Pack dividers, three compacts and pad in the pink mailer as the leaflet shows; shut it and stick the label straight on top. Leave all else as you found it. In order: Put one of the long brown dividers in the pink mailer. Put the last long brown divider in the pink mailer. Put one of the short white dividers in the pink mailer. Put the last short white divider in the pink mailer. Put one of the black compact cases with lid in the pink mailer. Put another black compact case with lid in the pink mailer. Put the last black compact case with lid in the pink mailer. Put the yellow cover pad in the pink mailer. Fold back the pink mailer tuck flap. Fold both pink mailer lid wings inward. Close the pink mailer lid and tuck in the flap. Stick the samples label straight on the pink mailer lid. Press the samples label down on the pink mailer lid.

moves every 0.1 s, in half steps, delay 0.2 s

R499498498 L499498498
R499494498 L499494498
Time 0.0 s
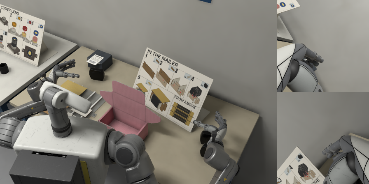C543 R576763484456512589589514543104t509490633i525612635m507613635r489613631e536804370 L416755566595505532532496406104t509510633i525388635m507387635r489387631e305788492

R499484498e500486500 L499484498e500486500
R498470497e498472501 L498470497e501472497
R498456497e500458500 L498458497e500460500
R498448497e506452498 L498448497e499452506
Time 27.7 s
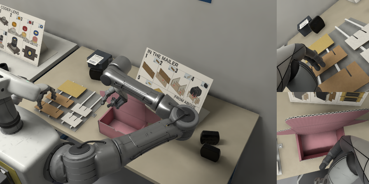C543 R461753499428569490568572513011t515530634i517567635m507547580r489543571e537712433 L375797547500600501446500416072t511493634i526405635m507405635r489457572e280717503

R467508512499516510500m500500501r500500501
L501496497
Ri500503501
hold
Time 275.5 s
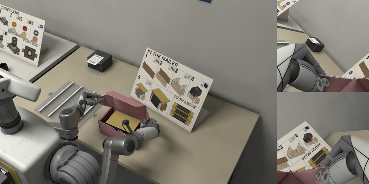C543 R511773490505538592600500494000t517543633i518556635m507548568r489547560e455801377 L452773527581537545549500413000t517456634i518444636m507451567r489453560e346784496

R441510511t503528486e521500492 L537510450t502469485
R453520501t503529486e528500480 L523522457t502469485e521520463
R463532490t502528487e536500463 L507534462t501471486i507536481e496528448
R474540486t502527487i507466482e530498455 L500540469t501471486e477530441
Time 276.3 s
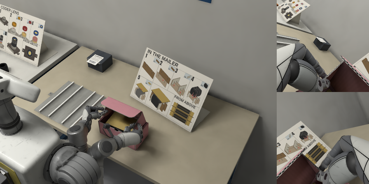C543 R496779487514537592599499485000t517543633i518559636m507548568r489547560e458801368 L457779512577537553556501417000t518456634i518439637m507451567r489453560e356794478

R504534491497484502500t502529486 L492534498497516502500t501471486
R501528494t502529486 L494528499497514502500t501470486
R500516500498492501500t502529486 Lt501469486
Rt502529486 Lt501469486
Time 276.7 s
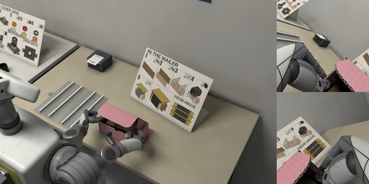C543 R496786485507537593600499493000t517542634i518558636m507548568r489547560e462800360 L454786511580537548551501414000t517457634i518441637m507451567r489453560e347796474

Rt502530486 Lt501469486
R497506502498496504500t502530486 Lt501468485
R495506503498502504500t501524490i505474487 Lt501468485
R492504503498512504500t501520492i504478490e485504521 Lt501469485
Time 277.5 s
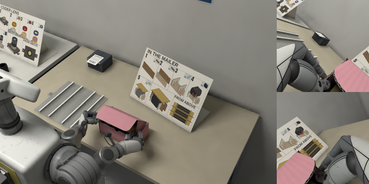C543 R496787484515537592599500484000t517542634i520557636m507548568r489547560e460800362 L453787511581537546549501413000t517458634i518442636m507451567r489453560e345795475

R496502505498520501500t500510497i500487495e506502539 Lt501468485
Rt500509497i501488495 Lt501468485
Rt500509497 Lt501468485
Rt500509497i502489496 Lt501469486
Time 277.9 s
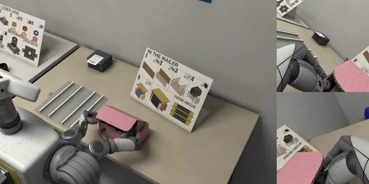C543 R496787484534537586593500463000t517542634i518557635m507548568r489547560e460801371 L454787511581537546549501413000t517458634i518442636m507451567r489453560e345795475

Rt500509497i501490496 Lt501470486i506534482
Rt500509497 Lt500485495i503517494
Rt500509497 Lt500500499i499500500
Rt500509497 Lt500501500i499500500
Rt500509497 Li499500500
Rt500509497 Lt500500499i500500499
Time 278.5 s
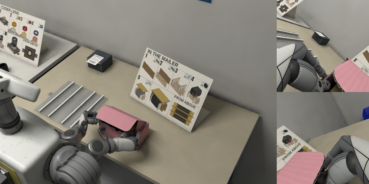C543 R496787485535537586593500462000t517542634i518557635m507548568r489547560e460801372 L454788511581537545548501412000t517460634i518440637m507451567r489453560e345795475

Rt500509497 Lt500501500i500500499
Rt500509497 Lt499504500i499495499m500500501r500501501
Rt500509497 Lt499508500i499488498m500501506r500502505
Rt500509497 Lt499508499i498485496m500503506r500501506
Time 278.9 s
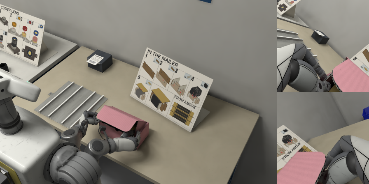C543 R496788485535538586593500463000t517542634i518557635m507548568r489547560e460801372 L454788511582538544547500412000t516462634i518440637m507451567r489453560e344795475

Rt500509497 Lt499504500i498489498m500503506r500501506
Rt500509497 Lt500499500i499500501m500501504r500501505
Rt500509497i501490497 Li500505501m500500504r500501504
Rt500509497 Li501506501r500501503
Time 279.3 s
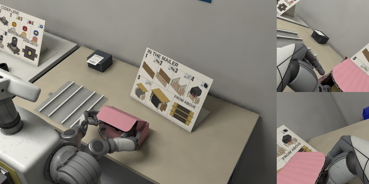C543 R496788485535538586593500463000t517542634i518557635m507548568r489547560e461801372 L454788510582538544547500412014t515469634i516425634m507454575r489455567e344795475

Rt500508497 Lm500500502
Rt500509497i502490496 Lm500499502
Rt500509497
Rt500509497 L491498489m500499502
R497500499t500509497 L478496473
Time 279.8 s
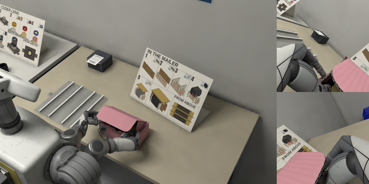C543 R496788485535538586593500463000t517541634i518556636m507548568r489547560e460801372 L454788510582538544547500412009t516467634i517431636m507454578r489457571e344795475

Rt500509497 L461494465e467502485
Rt500509497 L447490472e451496491
Rt500509497 L434478497500502500500e438486506
Rt500509497 L431462525499506506500e430474528
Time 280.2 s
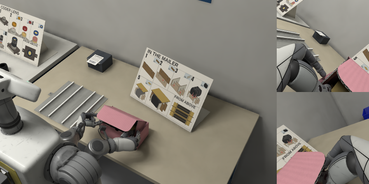C543 R496788485535538586593500463000t517542634i518557635m507548568r489547560e460801372 L450788506582538543547500412009t516467634i517431636m507453580r489457571e341795473

Rt500509497 L449442554495514515500e450462563
Rt500509497 L481422571489522524500e487452598
Rt500509497 L502420567488524526500e514448607
Rt500509497 L509432551492522524500e520450594
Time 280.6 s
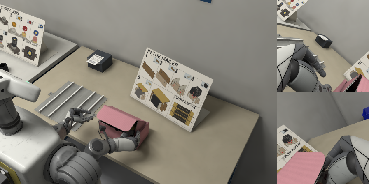C543 R495788485535538586593500463000t517542634i518557635m507548568r489547560e460801372 L437781510582543539542501409009t516467634i517431636m507453580r489457571e328790478

Rt500509497 L505454530496514517500
Rt500509497
Rt500509497 L500492500
Rt500509497 L499498498500500500500
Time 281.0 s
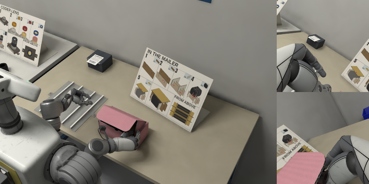C543 R495788485535538586593500463000t517542634i518557635m507548568r489547560e460801372 L438768521578558523528500404009t516467634i517431636m507453580r489457571e330781497

Rt500509497
Rt500509497 Lt500501500
Rt500509497 L506494494500504504500t499504500i499497500
Rt500509497 L515488490501510513500t499507500i500493500
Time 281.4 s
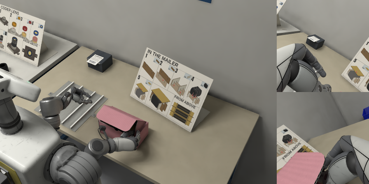C543 R495788485535538586593500463000t517542634i518557635m507548568r489547560e460801372 L438767522578558522527500404009t516467634i517431636m507453580r489457571e331780498

Rt500509497 L528476485502520522500t499510500i500490500
Rt500509497 L540466477503530534500t498511500i500489500e566458570
Rt500509497 L550462471504538543500t499509500i500491500e588442582
Rt500509497 L558460465506542546500e602434582
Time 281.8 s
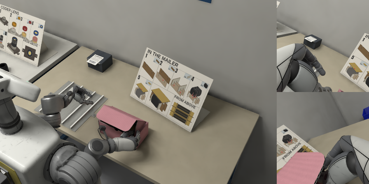C543 R495788485535538586593500463000t517542634i518557635m507548568r489547560e460801372 L441765520574565517520503402019t515474634i517424636m507453580r489457571e335778502

Rt500509497 L562464460509542548500i500498500e612430571
Rt500509497 L566474455512544549500e614428556
Rt500509497 L569488452517544549500e610432542
Rt500509497 L570500446522544545500e607436527
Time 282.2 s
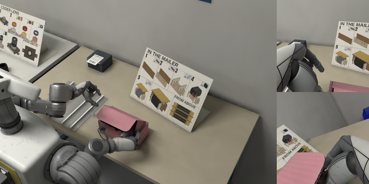C543 R495788485535538586593500463000t517542634i518557635m507548568r489547560e460801372 L452759513553585503490509401032t513483634i517416636m507453580r489457571e356766518

Rt500509497 L570508446521542541500e602442516
Rt500509497 L568510447522540538500e594446506
Rt500509497 L553518457518532529500e573462499
Rt500509497 L536526470516522518500e542480495
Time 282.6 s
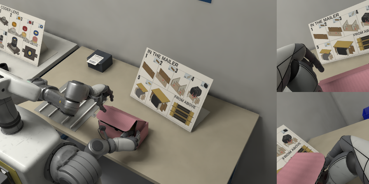C543 R495788485535538586593500463000t517542634i518557635m507548568r489547560e460801372 L465759503523597504456514411032t513483634i517416636m507453580r489457571e378752525

Rt500509497 L518536484512512507500e514500496
Rt500509497 L506536494509504499500e493510497
Rt500509497 L499528498504502495500e486512500
Rt500509497 L497512499
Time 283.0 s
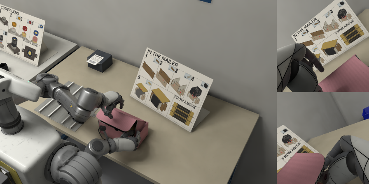C543 R496788485535538586593500463000t517542634i518557635m507548568r489547560e460801372 L473765497508599514440516422032t513483634i517416636m507453580r489457571e390747524

Rt500509497
Rt500509497
Rt500508498i501491497
Rt500504499i500496499
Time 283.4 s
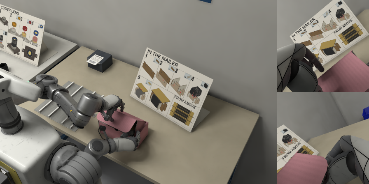C543 R496788485535538586593500463000t517542634i518557635m507548568r489547560e460801372 L474768496510598516439519423032t513483634i517416636m507453580r489457571e388748524

Rt500500499i501500500
Rt500499500i501500500
Ri500500499
Rt500499500i500501499
Rt500499500i500502500
Rt499495500i499506500m500500501r500499501
Rt499491500i498511499m500499505r500498505
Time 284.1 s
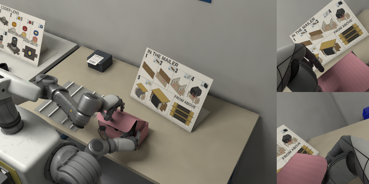C543 R496788485534538586593500463000t517540634i518559635m507548568r489547560e460801372 L474768496510598516439519423032t513483634i517416636m507453580r489457571e388748524

Rt498489500i498514499m500499504r500499505
Rt498488500i499512500m500499507r500499506
Rt498488500i499510501m500500505r500499506
Rt498489500i500509501m500501504
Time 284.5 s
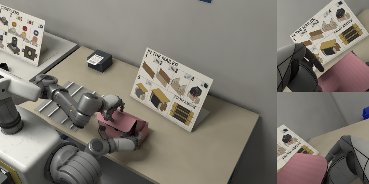C543 R495788485534538586593500463011t515531634i517570635m507547572r489545564e460801372 L474768497510598516439519423032t513483634i517416636m507453580r489457571e388748524

Rt498489500i500510500m500500502r500499503
Rt498489500i500510500m500500504r500499502
Rt498490500i500510500
Rt499494500i500507500m500500502
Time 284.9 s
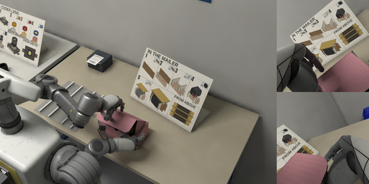C543 R495788485534538586593500463032t513517634i516583636m507548577r489544570e460801372 L474768497510598516439519423032t513483634i517416636m507453580r489457571e388748524

Rt500498500
hold
hold
hold
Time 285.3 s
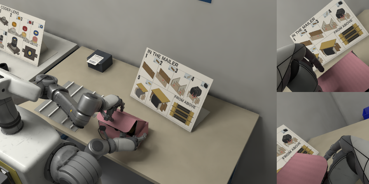C543 R496788485534538586593500463046t512508634i516593635m507547580r489543571e460801372 L474768497510598516439519423032t513483634i517416636m507453580r489457571e388748524

R496498486
R492498465
R494494447
R507490436e508492442
R531486433499498498500e530488436
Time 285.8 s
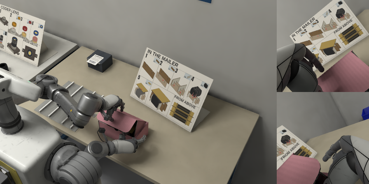C543 R495788480534538586593500463046t512508634i516593635m507547580r489543571e460801369 L474768497510598516439519423032t513483634i517416636m507453580r489457571e388748524

R556482436499496498500e550480430
R567478460494480494500e582472436
R563474495486458490500e624458445
R554472522480444487500e654444459
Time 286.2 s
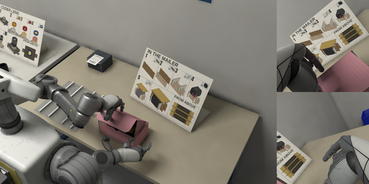C543 R503785467532538587594499466046t512508634i516594635m507547580r489543571e465798355 L473768496510598516439519423033t513483634i517416636m507453580r489457571e388748524

R546472535479438485500e666422470
R542474540479436485500e672402480
R541474543479436485500e672380490
R541474543479436485500e666358504
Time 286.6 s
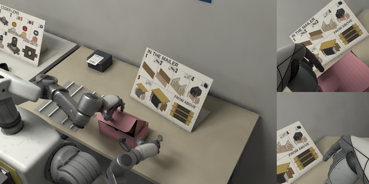C543 R513780473501549587599488506046t512508634i516594635m507547580r489543571e494787345 L474768496510598516439519423033t513483634i517416636m507453580r489457571e388748524

R541474543477436486500
R541474543476436484500
R541472545478436483500
R536474541481442486500 Lt500500499
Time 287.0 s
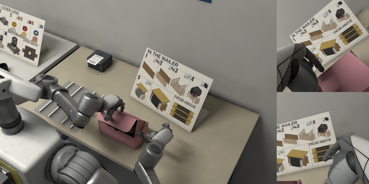C543 R520777481469563571584483551046t512508634i516594635m507547580r489543571e527759345 L474768496510598516439519423033t513483634i517416636m507453580r489457571e388748524

R528478537484450489500
R520482535485454488500
R511486536491456486500
R498492537496458486500
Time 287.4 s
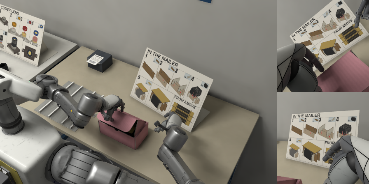C543 R526773489452575546556485582046t512508634i516594635m507547580r489543571e546728357 L474768496510598516439519423033t513483633i517416636m507453580r489457571e388748524

R486498537496458486500 Lt500500501
R474504545500452481500
R457510556505446478500
R443516563508440476500
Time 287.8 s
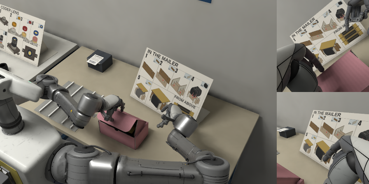C543 R525773496448580528526484595046t512508634i516594635m507547580r489543571e552705374 L474768496510598516439519423032t513483634i517416636m507453580r489457571e388748524

R435520562510436475500
R433522562510436475500
R431522563509436477500
R431522563509438477500
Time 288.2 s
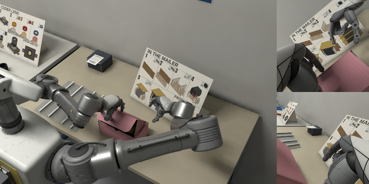C543 R514777508453588512480476595046t512508634i516594635m507547580r489543571e550691404 L474768497510598516439519423032t513483634i517416636m507453580r489457571e388748524

R430522561511438476500
R434528549510444479500 Lt500501500
R440536533506456484500
R454544510505472490500
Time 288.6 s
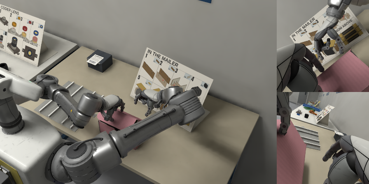C543 R501783521466594500437477574046t512508634i516594635m507547580r489543571e539690431 L474768496510598516439519423032t513483634i517416636m507453580r489457571e388748524

R468552487
R480546472502496499500
R485530472
R488512481
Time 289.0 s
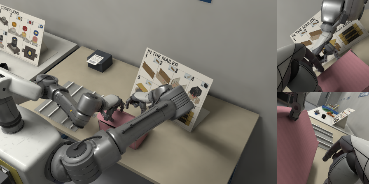C543 R492793522472596497423479561046t512508634i516594635m507547580r489543571e532697442 L473768497510598516439519423033t513483634i517415636m507453580r489457571e388748524

Lt500499500
R496498498
hold
hold
